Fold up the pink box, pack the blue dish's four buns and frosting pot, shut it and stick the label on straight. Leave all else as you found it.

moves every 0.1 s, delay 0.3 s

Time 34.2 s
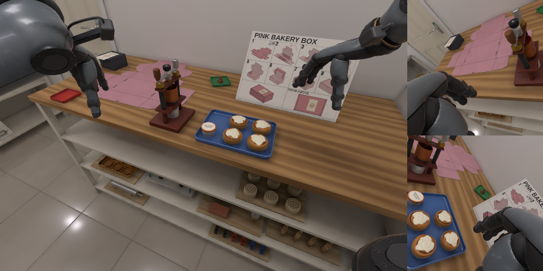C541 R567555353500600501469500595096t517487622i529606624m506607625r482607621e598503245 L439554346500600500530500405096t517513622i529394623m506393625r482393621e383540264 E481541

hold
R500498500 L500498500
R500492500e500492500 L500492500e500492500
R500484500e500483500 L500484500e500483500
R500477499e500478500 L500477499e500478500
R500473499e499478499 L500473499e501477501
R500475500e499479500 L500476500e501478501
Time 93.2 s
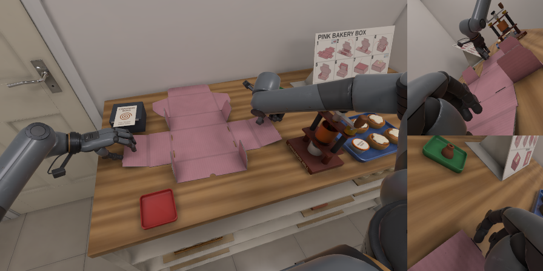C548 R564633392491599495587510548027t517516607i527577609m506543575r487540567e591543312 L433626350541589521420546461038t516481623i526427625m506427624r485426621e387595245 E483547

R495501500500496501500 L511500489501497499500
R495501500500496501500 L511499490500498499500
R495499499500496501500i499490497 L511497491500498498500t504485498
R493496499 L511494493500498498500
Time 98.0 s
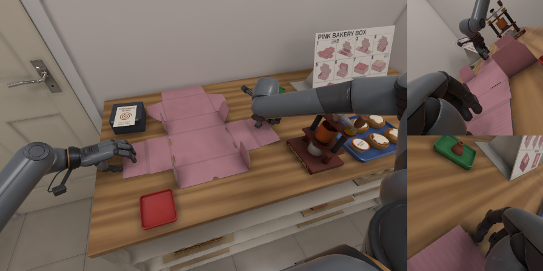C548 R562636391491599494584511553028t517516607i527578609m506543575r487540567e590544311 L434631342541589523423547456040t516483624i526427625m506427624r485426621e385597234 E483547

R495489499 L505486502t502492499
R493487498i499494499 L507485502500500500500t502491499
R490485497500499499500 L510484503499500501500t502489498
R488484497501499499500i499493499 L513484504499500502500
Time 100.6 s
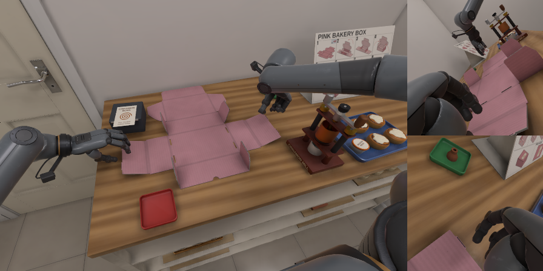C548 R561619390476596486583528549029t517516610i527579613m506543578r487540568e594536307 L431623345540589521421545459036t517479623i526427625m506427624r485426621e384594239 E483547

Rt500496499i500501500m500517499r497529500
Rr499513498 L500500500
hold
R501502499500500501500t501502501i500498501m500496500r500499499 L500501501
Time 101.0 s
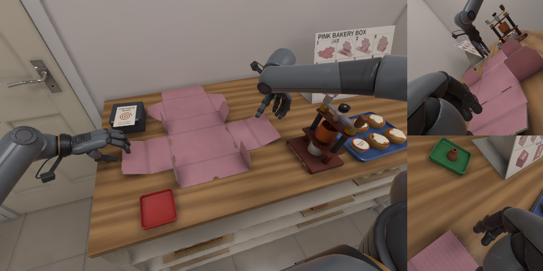C548 R561619390476596486583528549094t516490623i529605624m506595626r484588623e594537307 L431623345540589521421545459036t517479623i526427625m506427624r485426621e384594239 E483547

R507513494497501505500t500507502i499492501m500490500r501491500 L497507507501500498500
R511523490494501510500t500511501i499489501m500488500r501489500 L496513512502500495500
R506526491494501510500t500511501i499490500m500495500r501493500 L500518511503500494500
R497522494496501507500t500508502i500498501r500495500 L507519507503500495500
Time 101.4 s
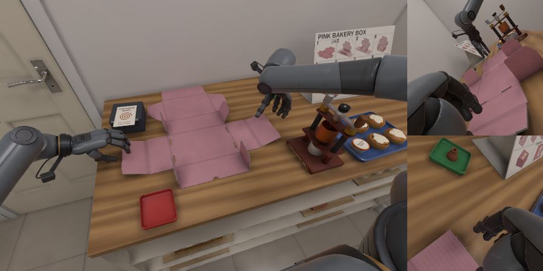C548 R562620390476596486583528549096t517488622i529605624m506605624r482606621e594537307 L431623345540589521421545459036t517479623i526427625m506427624r485426621e384594239 E483547

R488511495498500504500t500496499i500499500m500498500r500499500 L512512505502500497500
R483499495499500502500t500498498i500497499m500496500r500496500 L516500505502500498500e504502504
R483487495498500502500i500498499m500496500 L516487504502500498500e500498503
R487479496498500503500t500502499 L513479503501500497500
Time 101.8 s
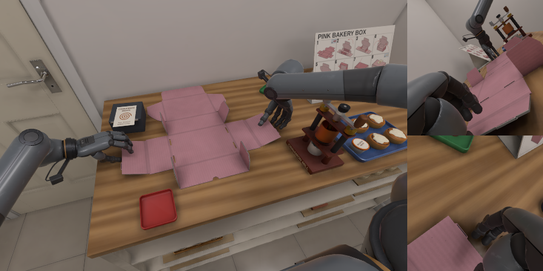C548 R563629386465591480579541545079t517499625i528594625m506596624r483596621e596540306 L430629349546585524424552460036t517479623i526427625m506427624r485426621e388598242 E483547

R489475496t500503500i500497500 L512475503
R488474496t500510501i499491501m500497500r501494500 L512475503
R488475496500500499500t501518501i499487501m500495500 L512475504500500501500
R486476496501500498500t500501500i500501500m500501500r500501500 L513475504500500502500
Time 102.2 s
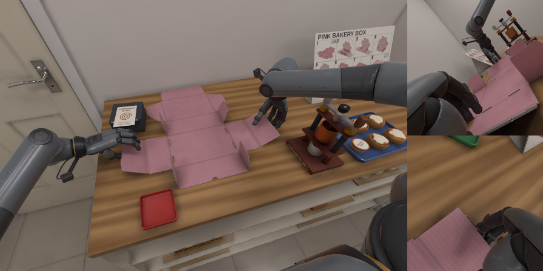C548 R557626384460589477577546544078t517499623i528593624m506592624r483592621e595539307 L438626351550583526427556462037t517480623i526427625m506427624r485426621e389598244 E483547

R484479494503500496500t500494499m500502500 L516477505498500504500
R481481493504499493500i501507499e495490502 L519479506496500507500t500498500
R479483492505499491500 L521481507495500509500
R478484493505500491500t500499500r500501500 L521482508495499510500t500497500
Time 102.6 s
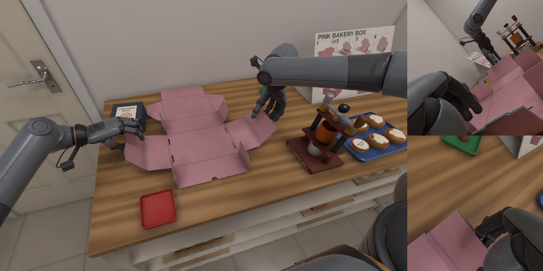C548 R551615383461589478578545544060t517511624i527586625m506589624r484587621e596535305 L443615353549583526426555462038t517481623i526427625m506427624r485426621e388596246 E483547

R477487492505500491500i500498501 L523484508495499509500
R476488492505500491500 L524486508495500508500t501496500
R474490491504500492500i500497501 L526488507496500507500
R473491491504500494500i500496501 L526489508497500507500
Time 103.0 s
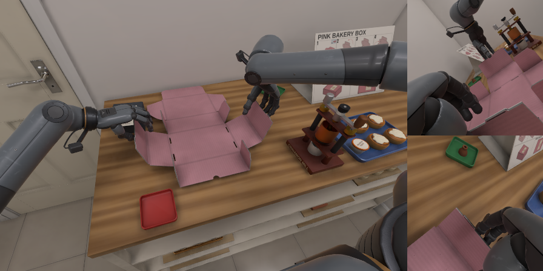C548 R543607380472595484582532547074t517502623i528595624m506591624r483591621e593532307 L451607356538590520420543458038t516481624i526427625m506427624r485426621e387589254 E483547

R474493491503500494500i500496501 L526491508497500507500
R476493492503500494500i500496500 L524491508497500506500
R485496495i500496500 L515495505
R496499499e497496501 L504498501e499495503
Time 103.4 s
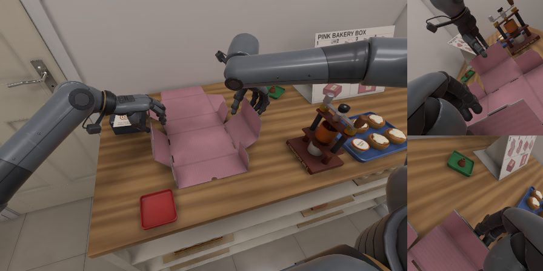C548 R533603377484598491586519548074t517502624i528594625m506591624r483591621e588531311 L462602358527595514416530456036t517479624i526427625m506427624r485426621e390583264 E483547

R513502504499500502500 L487502495501500498500e491501490
R526503508498499504500 L473503491502500496500t500499500e486505480
R533504510497499505500 L467505489503500495500
R534504510497500505500 L466505489503500495500
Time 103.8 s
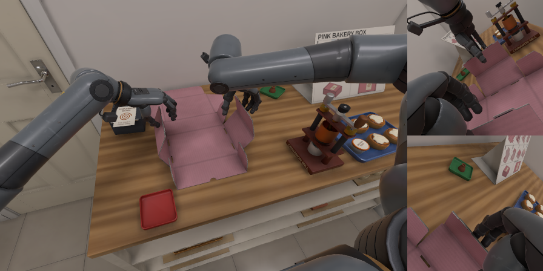C548 R526601375489599494586512549072t517502624i528591625m506591624r483591621e583530314 L468600360521597511414524455035t517479624i526427625m506427624r485426621e393580270 E483547

R536504511498500504500 L465505488502500496500t500501500
R536501511 L464503489
R525495507501500498500i500501500 L475496493499500502500
R511491503503500495500 L489490497497500506500
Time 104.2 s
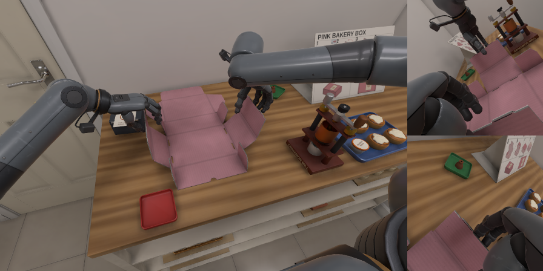C548 R539603379483598490585520549072t517502624i527590625m506591624r483591621e590530309 L455602357528595515416532456035t517478624i526427625m506427624r485426621e387583260 E483547

R503492501503500495500i500502500 L498491500497500505500
L499497500
hold
hold
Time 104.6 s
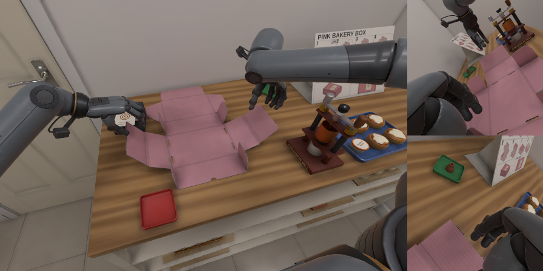C548 R549601382484598491585518549072t517502624i528590625m506591624r483591621e595530305 L445600354526595515415530456036t517479624i526427625m506427624r485426621e383581256 E483547

hold
hold
R496500501500492500500t500506500i500496500m500494500r500495500 L516505489504503506500t500497500i500501500r500502500
R491499503500484501500t500511500i499491500m500489500r501489500 L531510478508505512500t500493499i500504500m500502500
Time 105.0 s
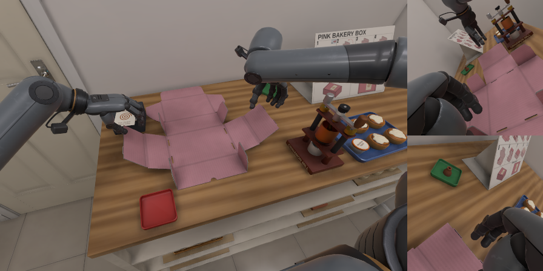C548 R550600382487599492586516549073t517502624i528591625m506591624r483591621e594530305 L444600354524596513415528455036t517479624i526427625m506427624r485426621e383580256 E483547

R490498503499481501500t500512500i499490500m500488500r501489500 L538512472510505514500t500498500i500501500m500501500
R490498503499481501500t500511500i499490500m500488500r501488500 L537512472510505514500t500502500m500501500
R489499504500480501500t500510500i499489500m500494500r501490500 L536513473510505514500i500499500
R489499505500480500500i500495500m500495500r500495500e500498499 L536513474509505514500t500502500
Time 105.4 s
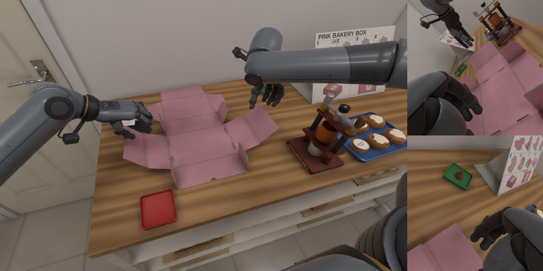C548 R548600382487599490579516559063t517507624i527587625m506586624r484586621e595530304 L450602349516597518411523460032t517477624i526428625m506427624r485428621e382580254 E483547

R490499504499481500500t500502500i499494499m500496500r500496500e499496499 L536513474509505514500
R490499504499481501500t500498500i500497499m500499500 L534511476509505512500
R490499504500481501500t500503499i500495499m500499499 L521506485506503507500
R490499504500481501500t500502500i500499500m500499500 L507502494
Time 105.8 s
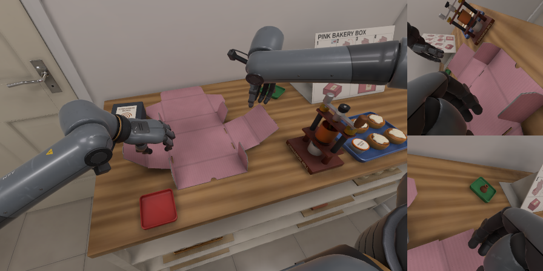C548 R543600384491598485556518581038t517520624i526575625m506574625r485574621e595530304 L467608336496594534405507470033t517478623i526428625m506428624r485428621e383583253 E483547

R490499504500481500500t500503500
R490499504501481500500t500508499i500497500m500497500 L499500501500501500500
R490500504501480500500t499500500i500501500m500500501
R492500504501481500500t500498500m500501500 L500500500
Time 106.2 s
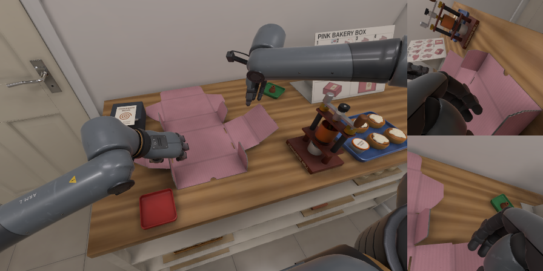C548 R539599386495598482530519593033t517522623i526571624m506572624r485572621e595530304 L474610331489591541404500473033t517478623i526428625m506428624r485428621e385586255 E483547

R492500505501481500500m500501500
R492500505502481500500
R491500505502481500500
R492500505502481500500
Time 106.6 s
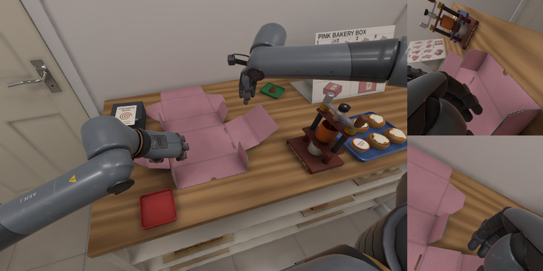C548 R535599388501598482502518598032t517523623i526571624m506572625r485572621e595530305 L474610331489591541403500474033t517478623i526428625m506428624r485428621e385586255 E483547

R493501504502481500500e497497502
R494502504502481500500e497497502
R493501505503481500500e498501502
R493501505503480500500
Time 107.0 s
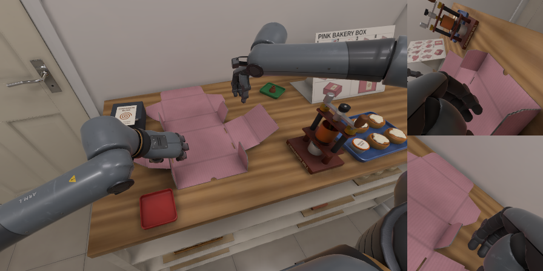C548 R532599390505599485477516596034t517522623i526572624m506572624r485572621e594531306 L474610331489591541403500474033t517478623i526428625m506428624r485428621e385586255 E483547

R494501506503481500500
R494501505503481500500
R494502505503481500500
R494502506503481500500
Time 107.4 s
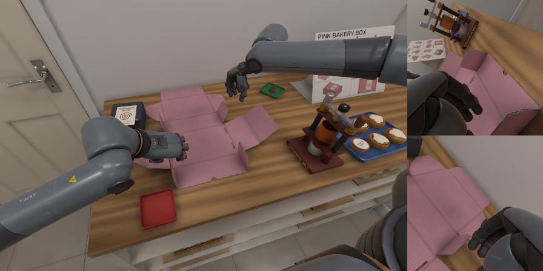C548 R529600393509599491447513584034t517522623i526572624m506572624r485572621e593531307 L474610331489591541403500474033t517478623i526428625m506428624r485428621e385586255 E483547

R494502506503481500500
R494502506504481500500
R495503506504481500500
R496504506503481500500
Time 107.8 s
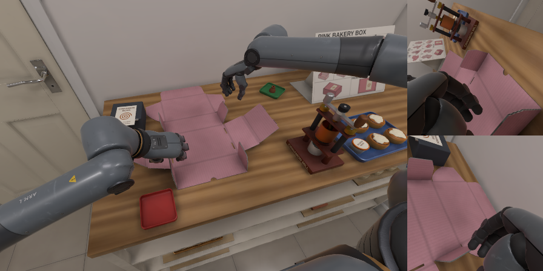C548 R527601395511599497428510569034t517522623i526572624m506572624r485572621e591533309 L474610331489591541403500474033t517478623i526428625m506428624r485428621e385586255 E483547

R496503507503481501500
R496504508504481501500
R497504508504481501500e489507508
R497505508504481501500
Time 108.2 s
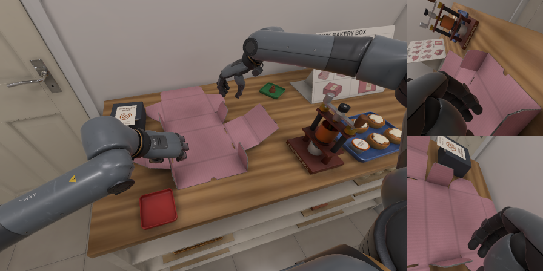C548 R524603399510599506410507543034t517522623i526572624m506572624r485572621e588537312 L474610331489591541403500474033t517478623i526428625m506428624r485428621e385586255 E483547

R496504508504481501500
R497505508504481501500
R498505509504481502500
R498506509504481502500
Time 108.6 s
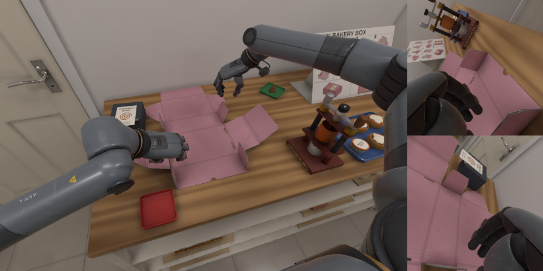C548 R522605402505599513401503516034t517522623i526572624m506572624r485572621e584541316 L474610331489591541403500474033t517478623i526428625m506428624r485428621e385586255 E483547

R498506509504481501500
R498505509504482501500
R498503506503489501500
R499501502501496500500
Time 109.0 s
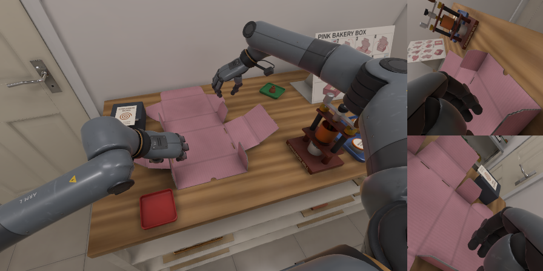C548 R521607406498598519401500487034t517522623i526572624m506572624r485572621e576547320 L474610331489591541403500474033t517478623i526428625m506428624r485428621e385586255 E483547

hold
hold
hold
R499499500e503504498
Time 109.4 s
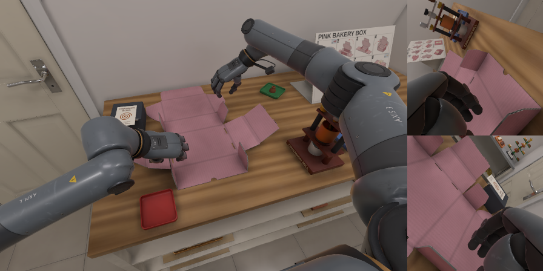C548 R521608408494598521404500473034t517522623i526572624m506572624r485572621e568550323 L474610331489591541403500474033t517478623i526428625m506428624r485428621e385586255 E483547

Re502513499
Re500517500
Re500516498
Re499517498
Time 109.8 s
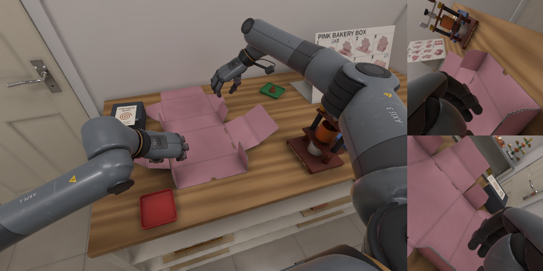C548 R520608408494597522404500474034t517522623i526572624m506572624r485572621e569550323 L474610331489591541403500474033t517478623i526428625m506428624r485428621e385586255 E483547

R500500500e497519497
Re494518499
R500499501e492518498
R500499500501500500500e491519500
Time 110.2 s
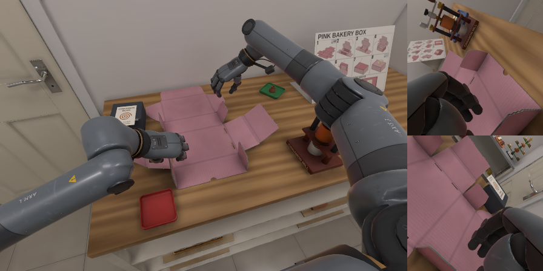C548 R520608408494598521404500474034t517522623i526572624m506572624r485572621e568558323 L474610331489591541403500474033t517478623i526428625m506428624r485428621e385586255 E483547

R500500500e491517498
R501500500e492511499
Re494506501
hold
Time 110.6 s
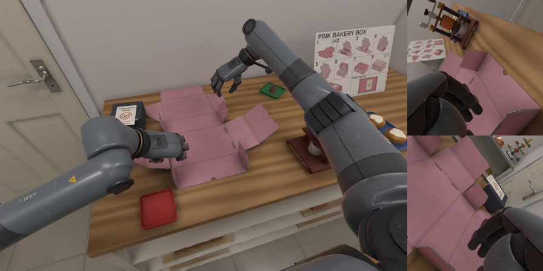C548 R520608408494597522404500473034t517522623i526572624m506572624r485572621e565566322 L474610331489591541403500474033t517478623i526428625m506428624r485428621e385586255 E483547

hold
hold
R499501499 L500501500
R498512499 L502511500503500501500
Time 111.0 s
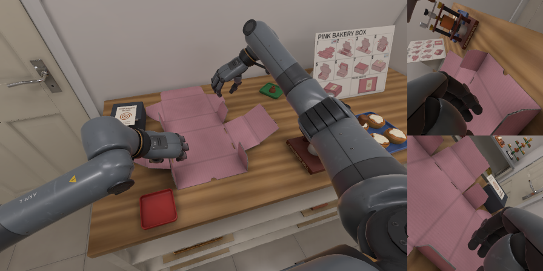C548 R521608408494597522404500474034t517522623i526572624m506572624r485572621e563569322 L474610331489591541403500474033t517478623i526428625m506428624r485428621e385586255 E483547

R496525498 L503521500506499502500
R495531497 L503526499507499503500
R495531497 L503526499508500503500
R495530498 L504526499508500502500
R495528497 L504524499507500502500
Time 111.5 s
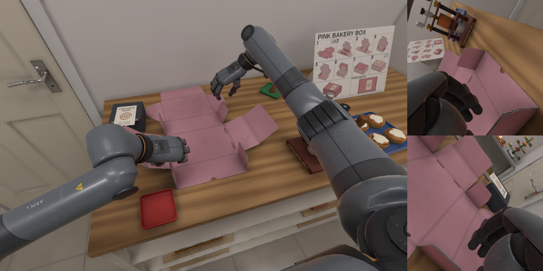C548 R520613408494597522404500474034t517522623i526572624m506572624r485572621e562571321 L474615331488589545404500473033t517478623i526428625m506428624r485428621e386589253 E483547

R497517499 L502515499
hold
L500500500501500500500
hold
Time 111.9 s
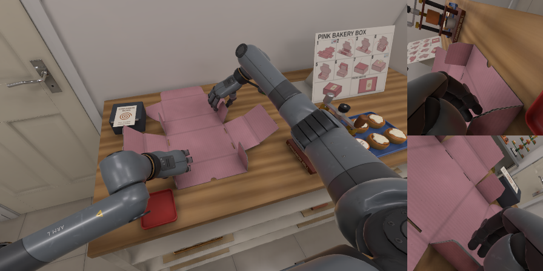C548 R518626406494597522404500474034t517522623i526572624m506572624r485572621e561576320 L476625331485583554404500473033t517478623i526428625m506428624r485428621e389596248 E483547

hold
Rt500502500i500498500m500497500r500497500 Lt500497500i500503500m500503500r500503500
Rt500505500i500496500m500495500r501494500 Lt500495500i500505500m500505500r500505500
Rm500495500 Li500505500m500505500r500505500
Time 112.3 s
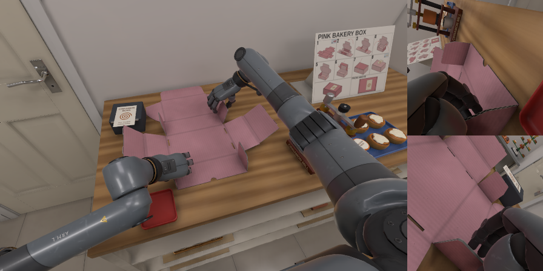C548 R517628406494597522404500473034t517522623i526572624m506572624r485572621e560577320 L476627331484582556404500473033t517478623i526428625m506428624r485428621e389597247 E483547

R500500499t500504500i500496500m500495500r501494500 Lt500496500i500505500m500505500r500505500
Rt500503500i500496500m500495500r501494500 Lt500496500i500505500m500505500r500505500
Rt500503500i500496500m500495500r501494500 Li500505500m500505500r500505500
Rt500503500i500496500m500495500r501494500 Lt500496500i499505500m500505500r500505500
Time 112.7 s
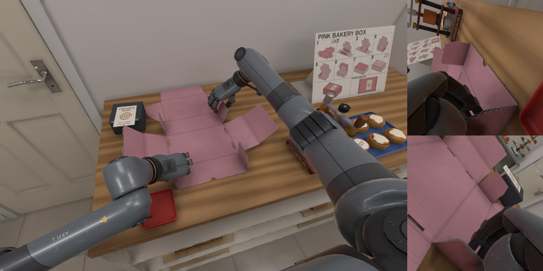C548 R517628406494597522404500473028t517525623i526569624m506568625r486567621e560577320 L476627331484582555404500473026t517475623i525432625m506431624r486432621e389596247 E483547

Rt500504500i500496500m500495500r501494500 Lt500496500i499505500m500505500r500505500
Rt500504500i500496500m500495500r501494500 Lt500496500i499506500m500505500r500505500
Rt500504500i500496500m500495500r501494499 Lt500496500i499506500m500505500r500505500
Rt500504500i500496500m500495500 Lt500495500i499506500m500505500r500506500
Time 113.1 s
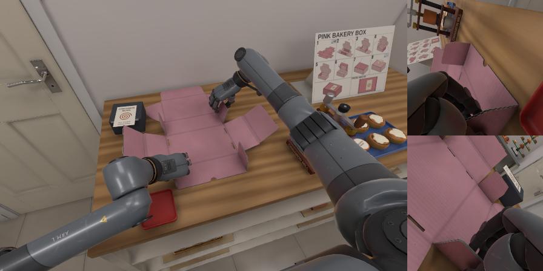C548 R517628406494597522404500473017t517529623i525564624m506561625r486559621e560577320 L476626331484582555404500473015t517470624i525439625m506438625r486438621e389596247 E483547

Rt500504500i500496500m500495500 Lt500495500i500505500m500505500r500505500
Rt500504500i500496500m500496500r500499500 Lt500495500m500504500r500504500
R500500500t500504500i500496500 Lt500495498i500504498m500501499r500502499
Rt500499500i500495500m500499499 Lt502484494i499510496m500503498r500504498
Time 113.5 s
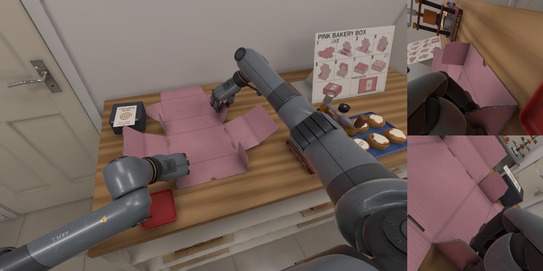C548 R517628406494597522404500473007t517533623i525559624m506555625r487552621e560577320 L476626331484582555404500473004t517465624i524445625m506444625r487445621e389596247 E483547

Rt500502499i500499500m500498499r500498500 Lt503473488i499515493m500506496r500505498
Rt501513496i500495498m500495498r500497500 Lt504472487i499516492m500507496r500504498
Rt503524491i499490495m500493497 Lt504472487i499517492m500508496
Rt504530487i499486493m500491495r500496498 L500499501499500500500
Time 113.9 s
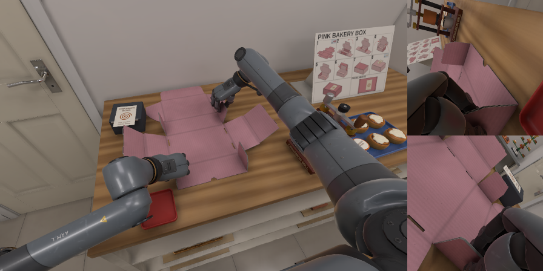C548 R517628406494597522404500473002t517535624i524554625m506553625r487551621e560577320 L476627331484582555404500473000t517463623i524448625m506447624r487448621e389596247 E483547

R502498496505500501500t504528487r500494497 L500497505492500498500
R504495492510500503500m500490495 L500495510486500495500
R506494489512500504500r500495498 L500494512482500494500
R505494488512500504500 L501494512482500494500
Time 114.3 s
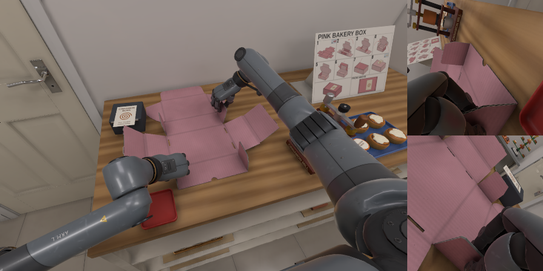C548 R517628406494597522404500473000t517538623i524552624m506552625r487550621e560577320 L476627331485582555404500473000t517462623i524449625m506448624r487448621e389596247 E483547

R504495488512500504500r500494497e529515478 L499494512481499494500
R502496488512500504500e527513478 L497495513481499494500
R502497487512500504500 L497496513482500494500
R502498487512500504500 L498497513482500494500
